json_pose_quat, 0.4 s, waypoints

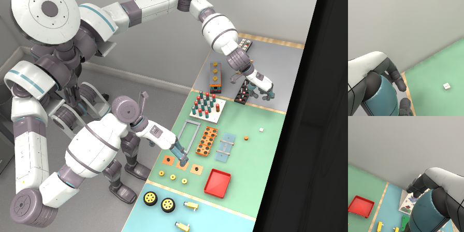R 628 -121 408, 0 0 -100, 100 0 0, 119, tips 21 -14 152, 30 130 154, 6 130 155. L 748 450 133, 1 0 -100, -98 -22 -1, 6, tips 24 -39 134, 26 -78 135, 9 -54 92. Base. Camera 1128 -562 1558, -40 42 -82, 83 54 -14
{"right": {"position": [0.628, -0.121, 0.408], "rotation": [0.002, 0.707, 0.707, 0.000], "gripper": 0.119, "thumb": [0.021, -0.014, 0.152], "index": [0.030, 0.130, 0.154], "middle": [0.006, 0.130, 0.155]}, "left": {"position": [0.748, 0.450, 0.133], "rotation": [0.001, -0.780, 0.626, -0.003], "gripper": 0.006, "thumb": [0.024, -0.039, 0.134], "index": [0.026, -0.078, 0.135], "middle": [0.009, -0.054, 0.092]}, "base": [0.000, 0.000, 0.000]}

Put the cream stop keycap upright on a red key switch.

{"right": {"rotation": [0.002, 0.707, 0.707, 0.001]}, "left": {"position": [0.794, 0.389, 0.071], "rotation": [-0.003, -0.782, 0.623, -0.001], "gripper": 0.007, "middle": [0.009, -0.054, 0.093]}}
